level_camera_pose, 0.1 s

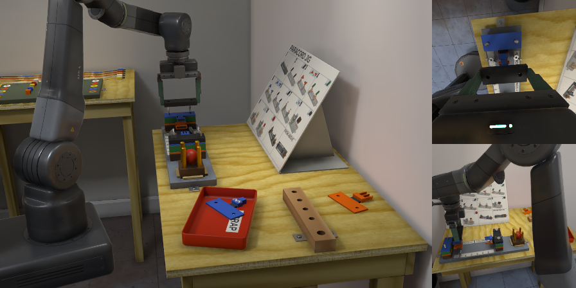R -120 441 1532, 0 100 -1, 99 0 15, 99. Base. Camera 1395, -1 36 93, 100 2 0
R470610633500600499599500515099 B500500500

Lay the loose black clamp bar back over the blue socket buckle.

R468611644500600499599500515089
